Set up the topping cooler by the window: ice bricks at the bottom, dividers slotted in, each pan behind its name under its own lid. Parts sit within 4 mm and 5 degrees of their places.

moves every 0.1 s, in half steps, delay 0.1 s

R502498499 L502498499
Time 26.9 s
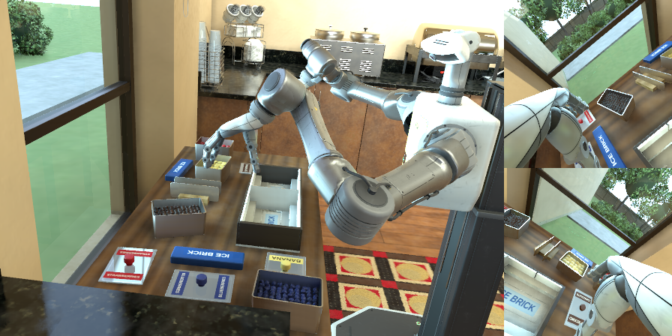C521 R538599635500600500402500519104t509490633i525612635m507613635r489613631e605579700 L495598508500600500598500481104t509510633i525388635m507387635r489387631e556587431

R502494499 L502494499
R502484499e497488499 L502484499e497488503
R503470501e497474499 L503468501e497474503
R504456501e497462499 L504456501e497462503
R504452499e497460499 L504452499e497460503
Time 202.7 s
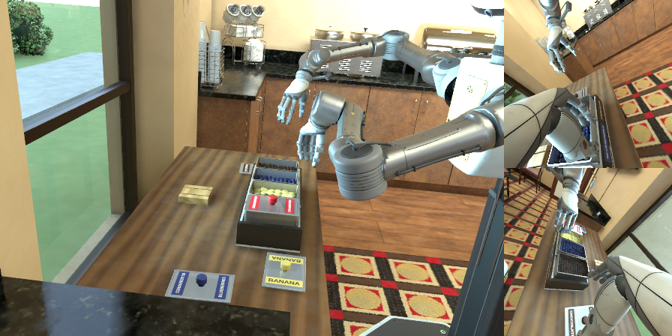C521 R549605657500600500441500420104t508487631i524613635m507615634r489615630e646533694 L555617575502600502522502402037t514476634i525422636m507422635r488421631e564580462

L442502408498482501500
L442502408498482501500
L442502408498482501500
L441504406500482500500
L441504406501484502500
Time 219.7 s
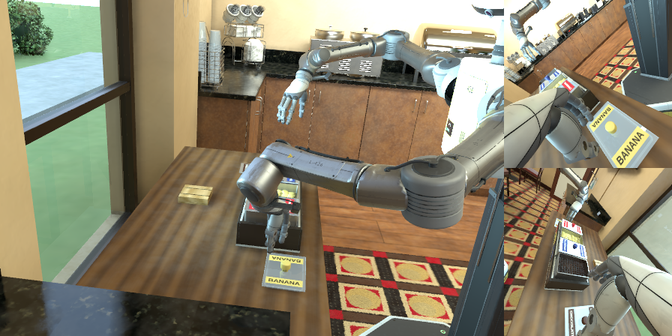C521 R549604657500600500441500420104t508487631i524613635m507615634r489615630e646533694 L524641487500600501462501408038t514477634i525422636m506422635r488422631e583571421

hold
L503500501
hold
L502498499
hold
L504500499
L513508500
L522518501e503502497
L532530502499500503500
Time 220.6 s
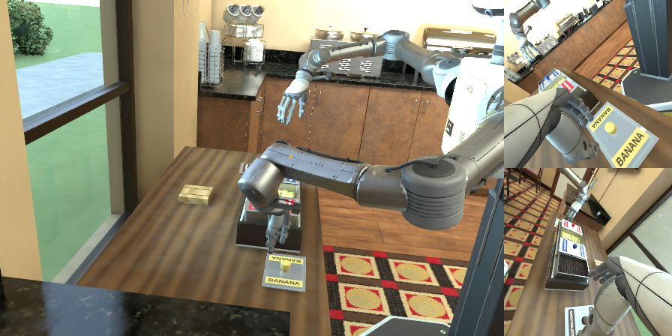C521 R549604657500600500441500420104t508487631i524613635m507615634r489615630e646533694 L524641487500600501462501408038t514477634i525422636m506422635r488422631e584572421

L539540504t500499500i500503500m500502500r500502500
L532544502t501495500i500506500m500505500r500505500
L516540499i500506500m500505500r500505500
L506532500i500506500m500505500r500505500
L503524501t500497501i500506500m500505500r500505500
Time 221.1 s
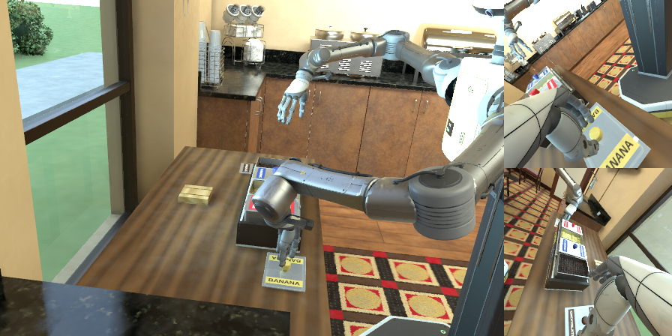C521 R549604657500600500441500420104t508487631i524613635m507615634r489615630e646534694 L532651488499600500462500408032t515474634i525426636m506425635r488425631e587576418

L502512499t500497501i500506500m500505500r500505500
Lt501496500i500506500m500505500r500505500
Lt500499500i499502500m500505500r500505500
Li499501499m500505500r500505500
Lm500505500r500506500
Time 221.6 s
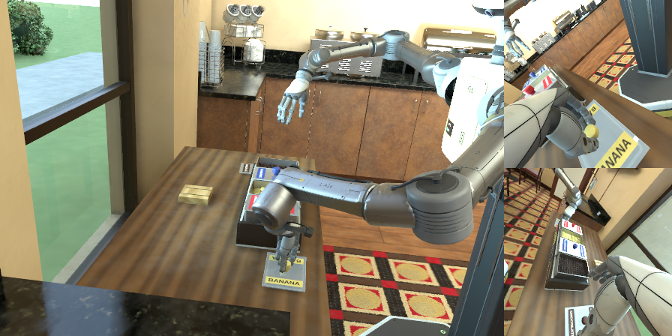C521 R549604657500600500441500420104t508487631i524613635m507615634r489615630e646534694 L532656488499600500462500408020t515471635i525433636m506434636r488434632e587577419

Lt501493499i500505499m500501500r500506500
Lt501486497i499508499m500501499
Lt502483496i499509498m500502498
Lt501485496m500503498
Lt501484496i499511497m500505498r500501500
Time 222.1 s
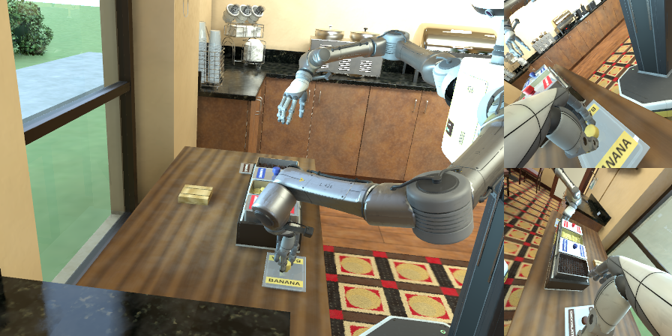C521 R549604657500600500441500420104t508487631i524613635m507615634r489615630e646534694 L532656488499600500462500408018t515469635i525434636m506435636r489441632e587577419

Lt501484496
Lt501484495
L502496499t501483495i498511496
L502482499t502483495
L502460499t502483495m500505498
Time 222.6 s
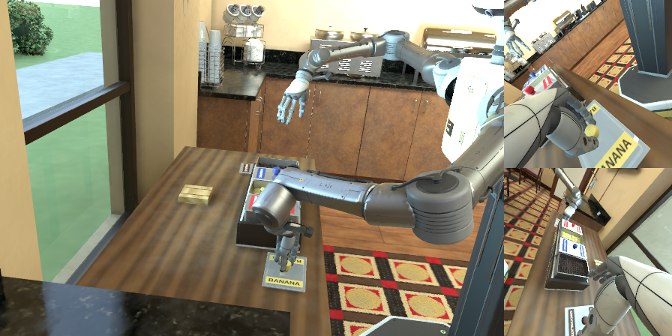C521 R549604657500600500441500420104t508487631i524613635m507615634r489615630e646534694 L532656488500600500462500408017t515469635i526435636m507436635r489442632e587577419

L501432504500496500500t502483495i497512496
L499410511500492500500t502483495e494454489
L501398515500490500500t502481495i497513496e494448489
L500396519500488500500t502480494i498514495e495450491
L501406527502482499500t502480494e494458496
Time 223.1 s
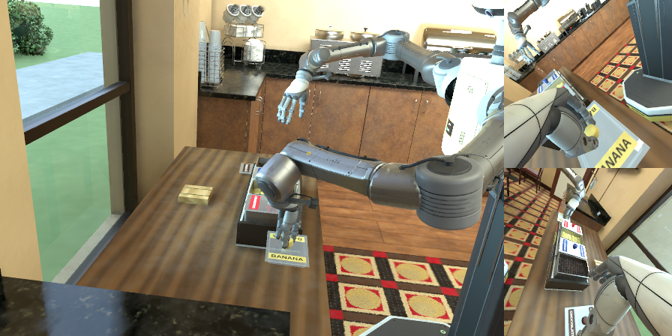C521 R549604657500600500441500420104t508487631i524613635m507615634r489615630e646533694 L532637490499600500467499406017t515469635i525434636m507436635r489442632e588567415

L499422536502478499500t502481494m500506498
L499450534500478500500t502481494
L499474528500482500500t502480494
L501486521502484499500t502480494
L501488523502484499500t502480494
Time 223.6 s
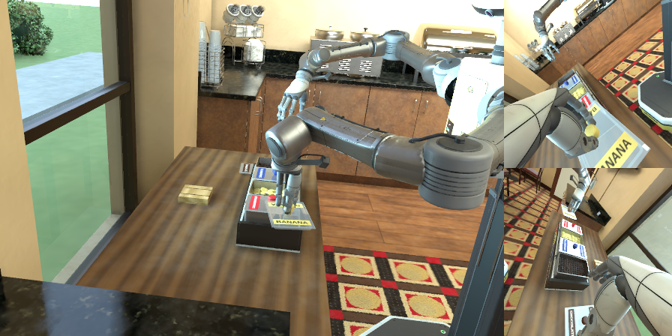C521 R549604657500600500441500420104t508487631i524613635m507615634r489615630e646534694 L531619499499600499484499401017t515469635i526435636m507436636r489442632e587559414

L499486534500478500500t502480494
L499486547500470500500t502480494
L499488555501464502500t502480494
L498494556501462502500t502480494
L498496556501464502500t502480494
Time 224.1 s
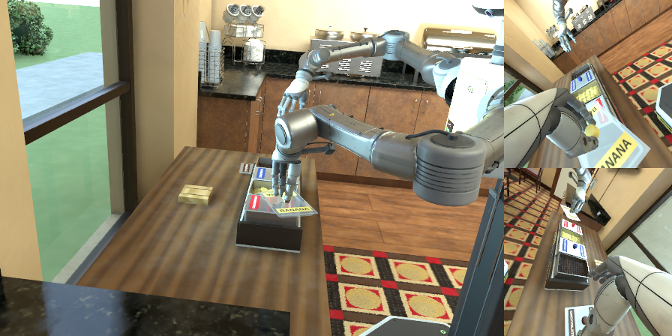C521 R549604657500600500441500420104t508487631i524613635m507615634r489615630e646534694 L531616508500600499505499400017t515469635i526435636m507436636r489442632e585558416

L498498556501464502500t502480494
L498498558503462501500t502480494
L500498557503462501500t502480494
L498498556501464502500t502480494
L498500556500464500500t502480494
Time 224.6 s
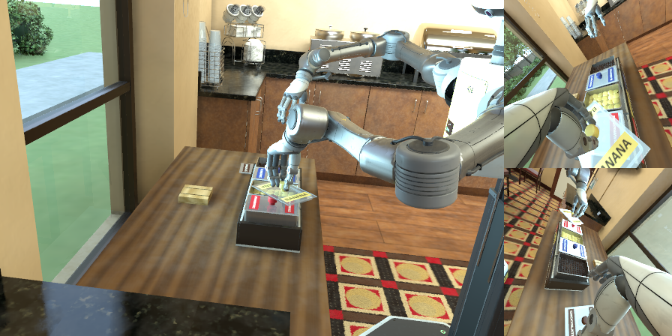C521 R549604657500600500441500420104t508487631i524613635m507615634r489615630e646534694 L529616526500600500543500410017t515469635i526435636m507436636r489442632e579564423

L498500556500462500500t502480494
L498500556499462503500t502481494
L498498556499464503500t502481494m499506497e470528563
L499498555501464502500t502480494e470524569
L499498555500464500500t502480494
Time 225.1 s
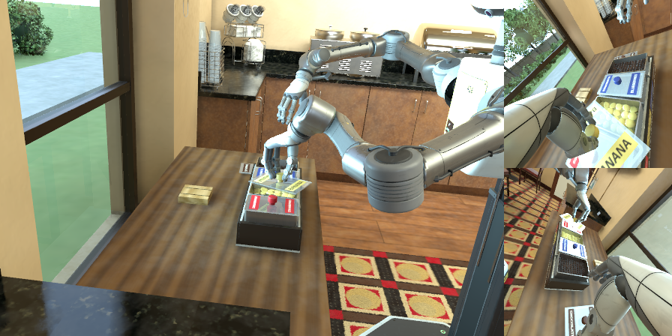C521 R549604657500600500441500420104t508487631i524613635m507615634r489615630e646533694 L528616541500600499572499430017t515469634i526435636m507436636r489442632e571573438

L497502554500464500500t502480494
L497508554501464502500t502480494m500505498
L499516549501466502500t502480494
L500524532500478500500t502480494
L502528512498490501500t502481494
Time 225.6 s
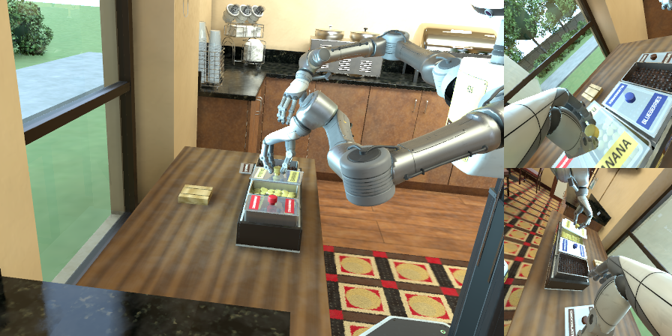C521 R549605657500600500441500420104t508487631i524613635m507615634r489615630e646533694 L527617555500600500590500456017t515469634i526435636m506436635r489442632e565581458

L502518499t502481494
L503506497t502480494
Lt502480494
L502498499t502481494
Lt502481494
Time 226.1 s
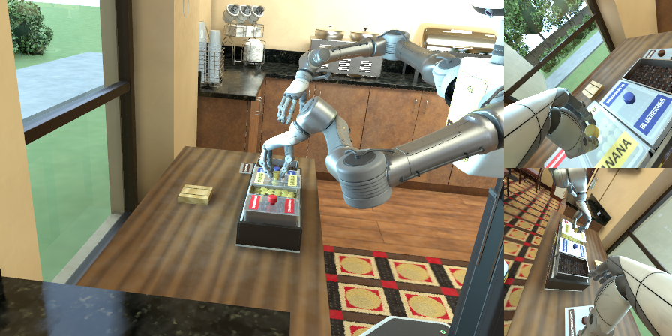C521 R549604657500600500441500420104t508487631i524613635m507615634r489615630e646533694 L527622558500600499593499463017t515469634i526435636m506436635r489442632e566584461

Lt502481495
L501498497t502481495
L501508496t502481495
L501518496497500499500t502480494
L503518495t502480494
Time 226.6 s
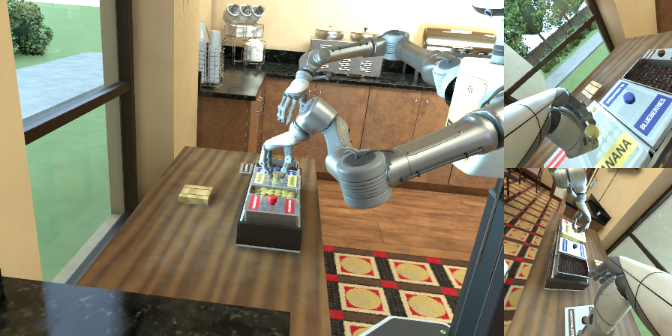C521 R549605657500600500441500420104t508487631i524613635m507615634r489615630e646533694 L527623558500600499593499463017t515469635i526435636m506436635r489442632e566584461

L501514496498500501500t502480494
L501512496t502480494
L501510497t502480494e499500503
L501506502t502480494
L499502503t502480494
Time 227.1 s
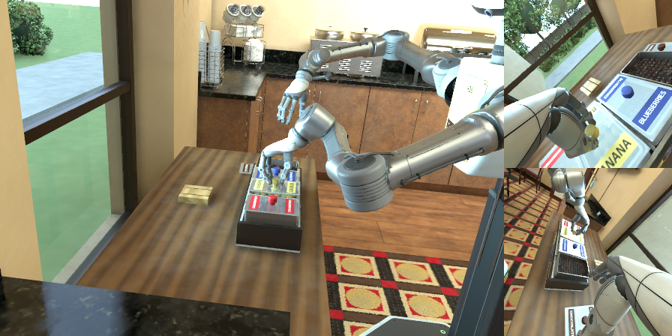C521 R549605657500600500441500420104t508487631i524613635m507615634r489615630e646534694 L527628558500600497593499463017t515469635i526435636m506436635r489442632e566586462

L499500503t502480494
Lt502480494
L501500497503500501500t502480494
L503504497506500504500t502480494
L503506495508500504500t502480494
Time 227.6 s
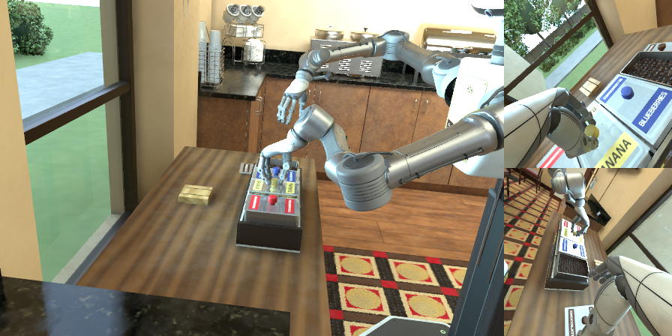C521 R549605657500600500441500420104t508487631i524613635m507615634r489615630e646534694 L526629559500600498593499462017t515469635i526435636m506436635r489442632e566586462

L503506495508500504500t502480494
L504502494505498503500t502480494
L504500494503496501500t502480494
Lt502480494i497514495
Lt502480494
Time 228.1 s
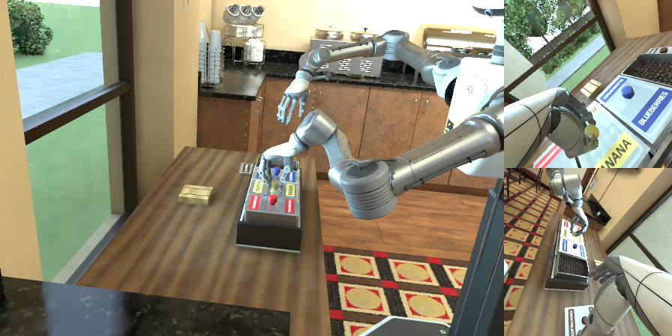C521 R549604657500600500441500420104t508487631i524613635m507615634r489615630e646534694 L526630558497600503593503464017t515469635i526435636m506436635r489442632e569589460

Lt502480494
Lt502480494
Lt502480494
Lt502480494
Lt501485496i498511496m500504498
Lt500495499i499504499m500501500
L503498497t500501500i500499500m500499500
Lr500499500
R499500498t500501501i500498501m500498501r500497501 L501496497t500501500m500499500r500498500
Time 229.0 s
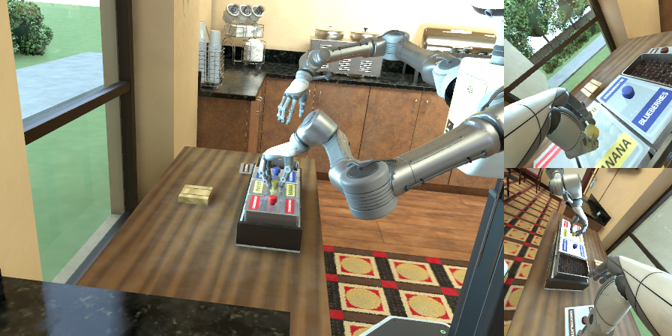C521 R549605657500600500441500420104t508487631i524613635m507615634r489615630e646534694 L527630558497600503593504464020t515470635i525433637m506435636r489442632e569589459

R492510503500502500500t501504502i500494501m500494501r500494501 L501482497i500499500m500499500r500498500
R479524507500504500500t501508502i500491501m500491501r500491501 L501464496t500503500i500497500m500497500r500496500
R463540515500508500500t502510501i501490500m500490500r500490500 L503448484500508500500t499505499i499492499m500492499r500492500
R449556519500510500500t501508500i501490499m500490500r500490500 L506442466499516498500t499504500m500492500r500490500
R440566522503512501500t501507500i500490500m500490500r500490500 L507452445499526498500t500501500i500496499r500490500e504452437
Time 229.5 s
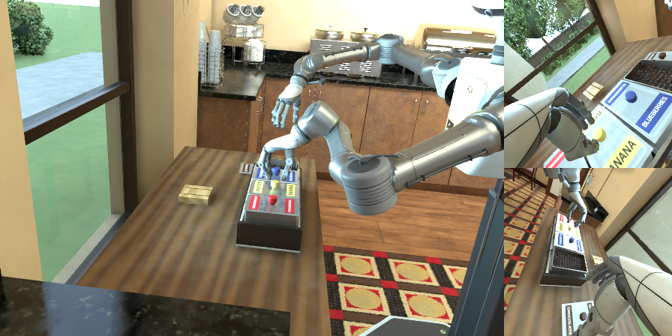C521 R544610659500600499438500422093t510495634i525603636m507606635r489606631e641537693 L527623557497600503592504462027t515473635i525429636m506431635r488437631e568585458

R437570525503512501500t501508500i500490500m500489500r499489500 L509466432497532499500t500498500r500492500e515452419
R437572525501512502500t501509500i500490500m500489500r499489500 L509474425499534498500e525456416
R437570525501512502500t502510500i500490500m500489500r500489500 L509476427499536498500e529454416
R441568524503512501500t502511500i500490500m500489500r500490500 L511476427499536498500
R446562522503512501500t502511500i500495500m500489500 L509474427499536498500
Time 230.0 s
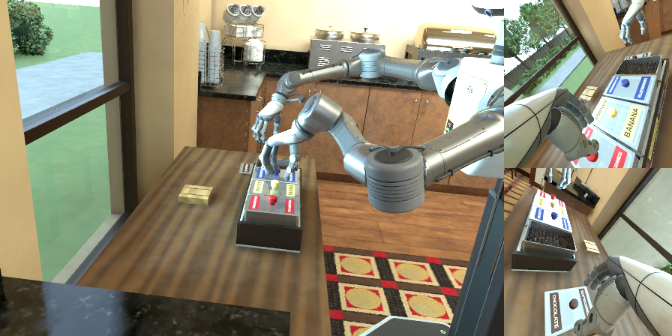C521 R525632667501600499429500429060t512510634i525585635m507587635r489587631e625552688 L529613538499600502575502434031t515473634i525425635m506426636r488426631e572573436

R461544517503510501500t502511500i500495500m500495500r500495500 L509474425499536498500
R476526510t501504500i500499500m500499500r500496500 L509474425497534499500
R489510504t500508499i499492499m500497499 L511474427498534501500
Rt500499500i500498500m500499500 L511478431499534498500
Rt500501500m500498500r500499500 L508482447499526498500
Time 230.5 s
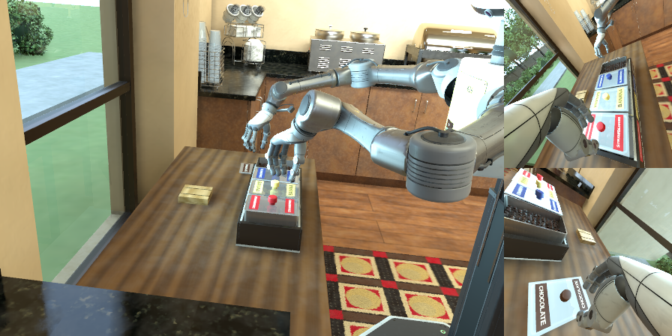C521 R517641671501600500425500433038t514523633i524576635m506579635r489579631e615561682 L531607518499600500550501413031t515473634i525425635m506426636r488425631e583558418

R502498499501502502500t500508499i500497499m500498500 L504486463499516498500
Rt502521496i499489498m500494499 L502494480499508498500
Rt500500501i500502501m500500501 L500498494
Ri501506501m500502501
Ri501507501
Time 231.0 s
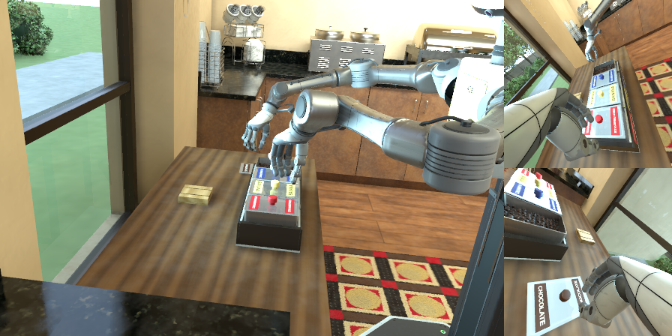C521 R517641671500600500425500434027t515531633i524574635m506576635r489578631e616561682 L532604512500600500540500408031t515473634i525425635m506426636r488425631e587552413

hold
hold
R504508488t500499500
R508520478e492504494
R511532469
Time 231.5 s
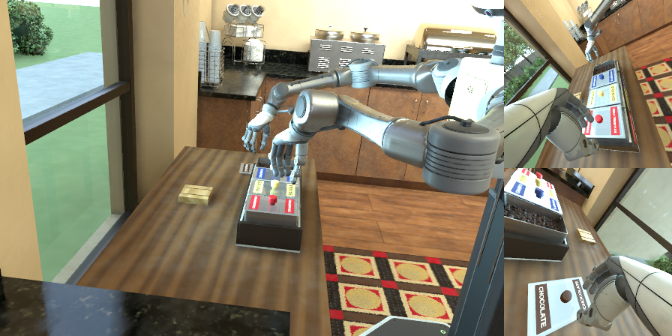C521 R517643669500600500425500434037t514524634i525578635m506578636r489578631e616561682 L532604512500600500540500408031t515473634i525425635m506426636r488425631e587552413

R511538463t500503500i500498500m500498500r500498500
R509542472t501505500i500495500m500494500r500495500
R506540485t501505500i500495500r500495500
R504532494t501505500i500495500m500494500r500495500
R503522497t501504500i500495500m500494500r500495500
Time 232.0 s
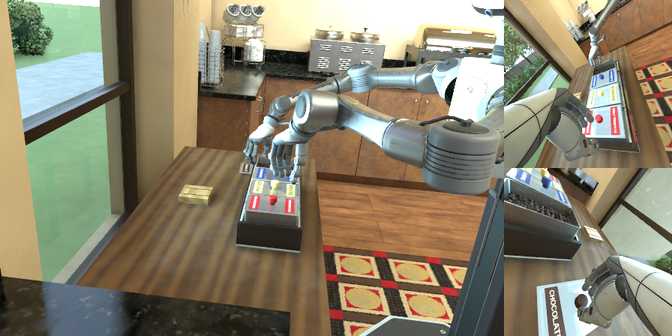C521 R519654663500600500425500434027t515529634i525573635m506572636r489573631e615565681 L532604512501600500540500408031t515473634i525425635m506426636r488425631e587552413

R502510499t501504500i500495500m500494500r500495500
Rt501504500i500495500m500494500r500495500
Rt500499500i500494500m500499500r500495500
Rt500506499i499497499m500498499r500494500
Rt501514496i499495498m500497498
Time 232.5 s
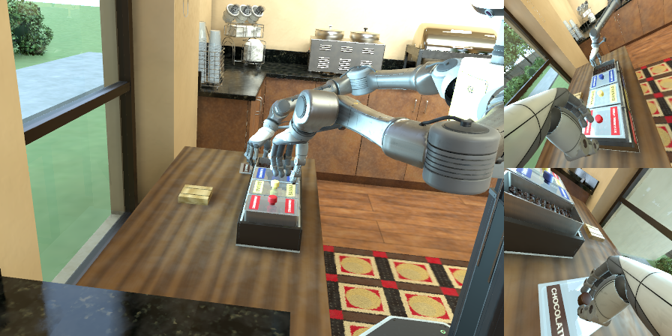C521 R519656663500600500425500434020t515530635i525566636m506567636r489565631e615568680 L532604512500600500540500408031t515473634i525425635m506426636r488425631e587552413

Rt501515496
Rt501512496m500496498
Rt501512497i499492498m500494498r500498500
Rt501512497
Rt501512497
Rt501513497i499493498
Rt501513497
R502496499t501513497
R503480497t501513496
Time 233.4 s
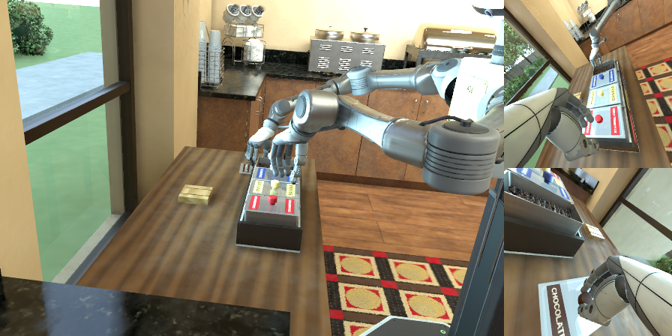C521 R519656663500600500425500434018t516532634i525567636m507567636r489560631e615568680 L532604512501600500540500408031t515473634i525425635m506426636r488425631e587552413

R503458495t501513496
R505432490t501513497e504460511
R509412482t501513496e507444515
R509402476t501515496i498492497e511438513
R509404472t501517495i498491497m500494498e512446511
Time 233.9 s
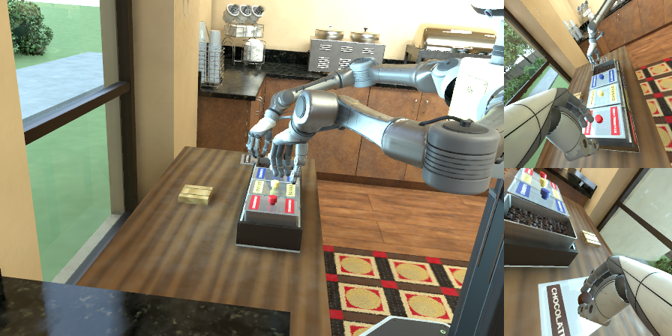C521 R519646662500600500425500434018t516532634i525567636m507567636r489560631e618558683 L532605512501600500540500408031t515473634i525425635m506426636r488425631e587552413

R509422470t502518495i498490497
R511448471499502498500t501517495
R509470476t501517495m499493497 L502498499
R506482481t501517495
R510482467t501517495
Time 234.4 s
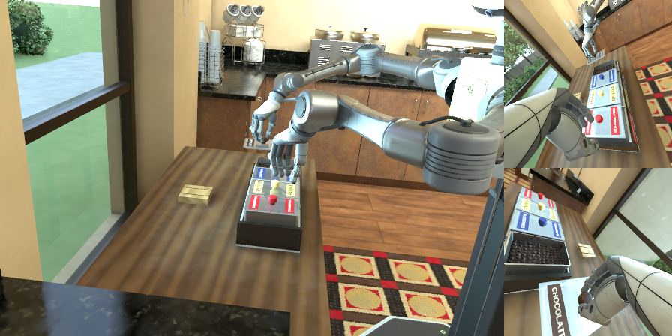C521 R521625654500600500424500435018t516533634i525567636m507567636r489560631e621547686 L532604512501600500540500408031t515473634i525425635m506426636r488425631e587552413

R516476448t501517495
R523476425500502500500t501517495
R530478406500504500500t501517495
R531480399498504501500t501517495e489486493
R531482399498504501500t501517495e487496494
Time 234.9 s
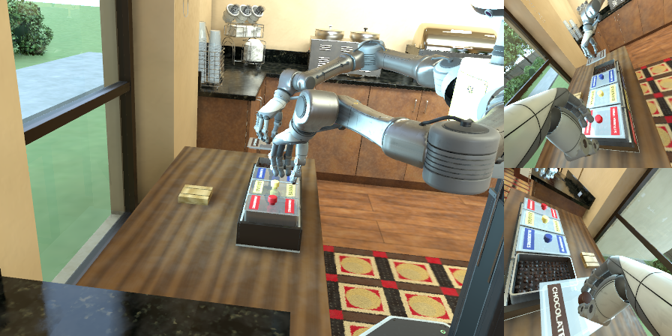C521 R525621640500600500423500436018t516533634i525567636m506567636r489560631e622543686 L532604512501600500540500408031t515473634i525425635m506426636r488425631e587552413

R529488404t501517495e480510490
R525500416498502501500t501517495
R516516448t501517495
R508524478t500517495
R504518494t500517495
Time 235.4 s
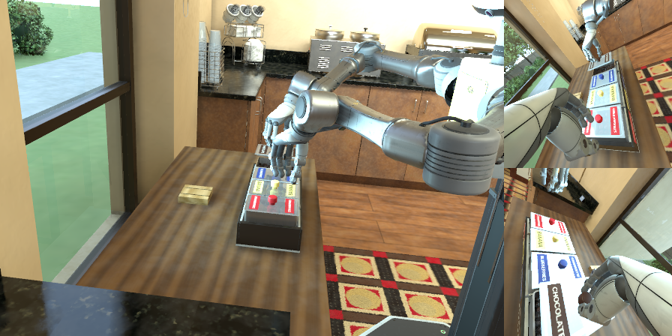C521 R532619614500600500422500438018t516533634i525567636m506567636r489560631e618546684 L532605511501600500540500408031t515473634i525425635m506426636r488425631e587552413

R504506499t500517495
Rt500517495
R502498499t500517495
Rt500517495
Rt500517495
Rt500517495
Rt500517495
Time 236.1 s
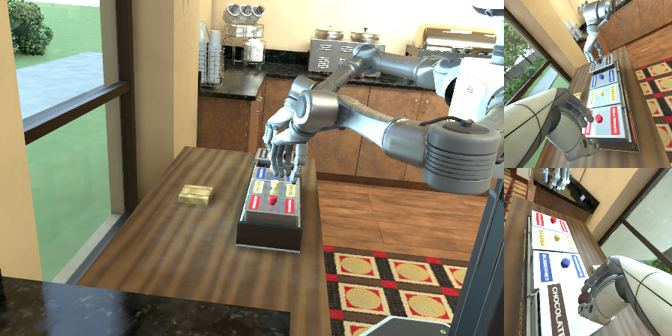C521 R532622614500600499422499438018t516533634i525567636m506567636r489560631e618548684 L532605512501600500540500408031t515473634i525425635m506426636r488425631e587552413

Rt500516495
R503498501t500516495
Rt499517495
Rt499517495
Rt499516495
Rt499516495
R504504499499500503500t499516495
R504514501493500504500t499517495
R505518503491500505500t499516495
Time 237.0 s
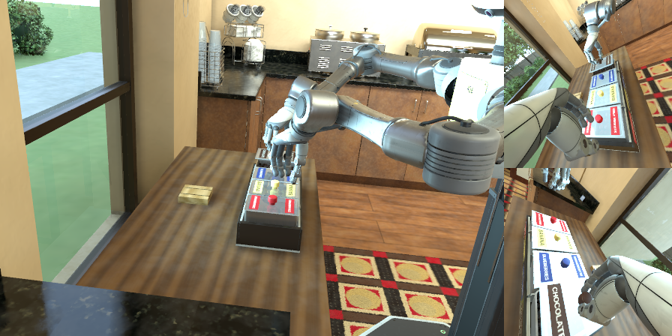C521 R533623614499600499422499438018t516533634i525567636m506567636r489560631e618548684 L532605512501600500540500408031t515473634i525425635m506426636r488425631e587552413

R505518503493498504500t499516495
R503516501t499516495
R502512499499500503500t499516495
R504508499t499516495
R507504502t499516495
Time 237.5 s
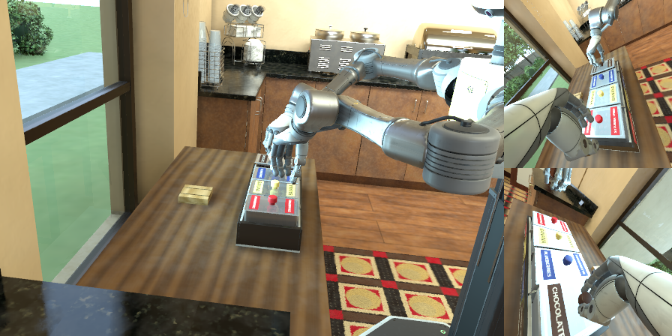C521 R533628614496600494422493437018t516533634i525567636m506567636r489560631e620552685 L532605512501600500540500408031t515473634i525425635m506426636r488425631e587552413

R508500504t498516495
Rt498516495
R504500501502500499500t498516495
R502504499505500496500t498516495
R501506497506500494500t498516495i499489496
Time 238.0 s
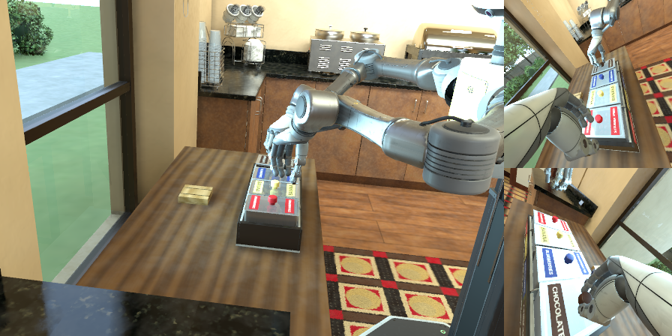C521 R534629615496600494422493437018t516533634i525567636m506567636r489560631e621553686 L532604512501600500540500408031t515473634i525425635m506426636r488425631e587552413

R499506498506500494500t498516495m501493498
R501504497505500496500t498516495
R502498499t498516495
R503498501500498500500t498516495
R501498502t498517495
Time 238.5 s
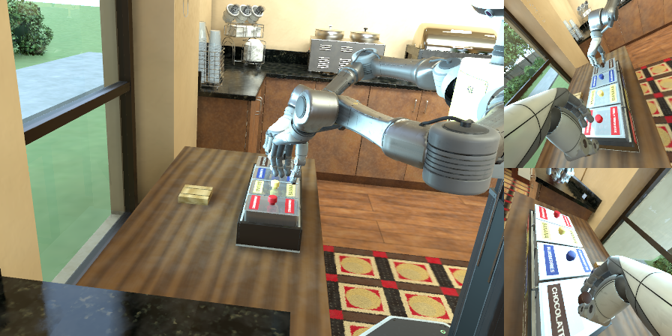C521 R533630615500600499422499437018t516533634i525567635m507567636r489560631e618552684 L532605512501600500540500408031t515473634i525425635m506426636r488425631e587552413

Rt498517495
R500500500t498516495
Rt498516495
Rt498517495i498490497
Rt498517495
Rt498517495
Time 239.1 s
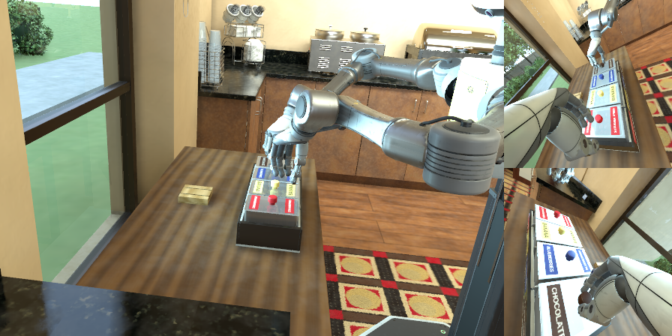C521 R533630615500600499423499437018t516533634i525567636m507566636r489560631e618552684 L532604512501600500540500408031t515473634i525425635m506426636r488425631e587552413

Rt498517495
Rt499508498i499495499m500497499
R502498499t500501500i501500500m500499500
Rt500499500i500501500m500501500r500501500
R504498499
R504490499t500500499i499501500m500501500r500502500
R502476499t500499500i500501500m500501500r500502500
R504458507t499496500i500505500m500505500r500506500
R508442518500496500500t499495500m500507499r500509500
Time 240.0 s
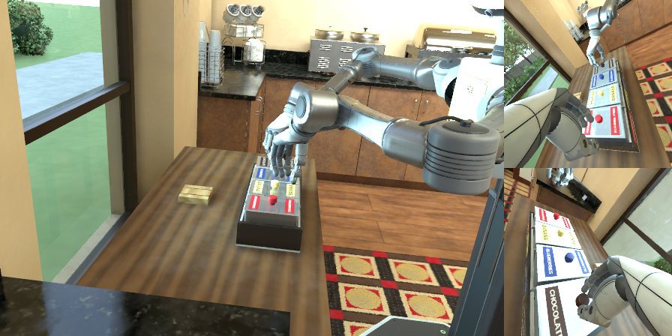C521 R533627615500600498423499437023t515530634i525570636m507569636r489563631e618551684 L532605512501600500540500408031t515473634i525425635m506426636r488425631e587552413

R516440537500492500500t500497500m500505499r500511500
R527452563502490499500
R531464580502488499500e549454520
R533466586500486500500e547460516
R533468586500486500500e547470514
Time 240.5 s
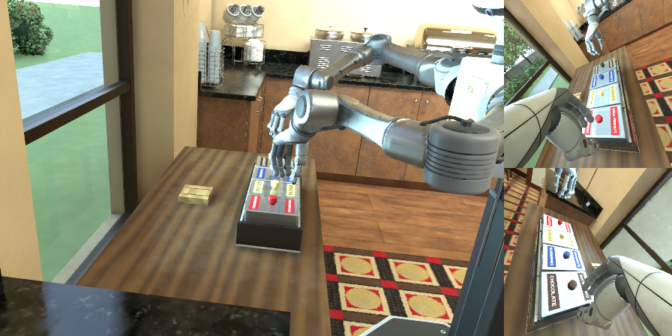C521 R539614630500600499428499430031t515527634i525574636m507575635r489574631e628538689 L532604512501600500540500408031t515473634i525425635m506426636r488425631e587552413

R533468586502486499500
R532468582502486499500
R529472575501486497500
R525478561501490497500
R518484542501494497500
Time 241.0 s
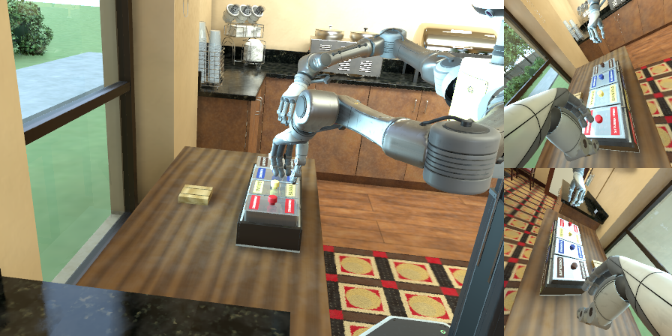C521 R547606652499600500438499422031t515527634i525574636m507575635r489575631e642532692 L532604512500600500540500408031t515473634i525425635m506426636r488425631e587552413

R510490524502496499500
hold
R503498501
hold
hold
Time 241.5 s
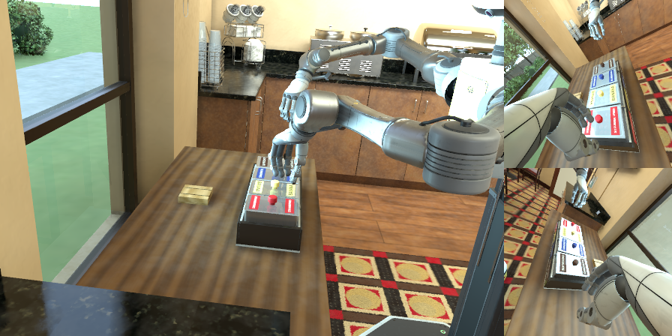C521 R549604657500600500440500420031t515527634i525574636m507575635r489575631e645531693 L532605512501600500540500408031t515473634i525425635m506426636r488425631e587552413

hold
hold
hold
hold
hold
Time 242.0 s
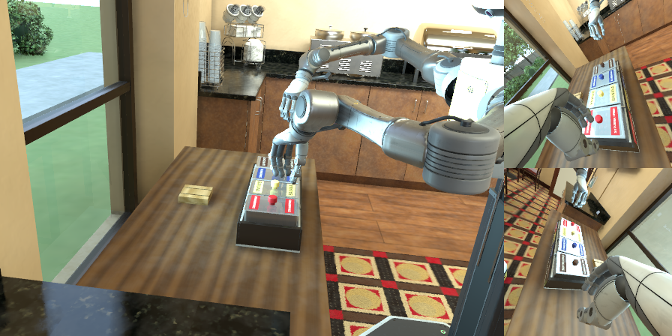C521 R549604657500600501440500420031t515527634i525574636m507575635r489575631e645531693 L532604512501600500540500408031t515473634i525425635m506426636r488425631e587552413

done
